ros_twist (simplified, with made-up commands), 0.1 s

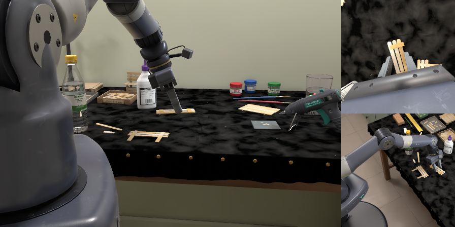R 427 567 60, 35 -6 -93, -18 -98 0, 36. Camera 129 -425 351, 26 92 -29, 96 -27 -1

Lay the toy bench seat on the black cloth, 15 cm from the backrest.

twist: {linear: {x: 0.040, y: -0.136, z: 0.017}, angular: {x: 0.00, y: 0.00, z: 0.00}}
gripper: {position: 0.033}
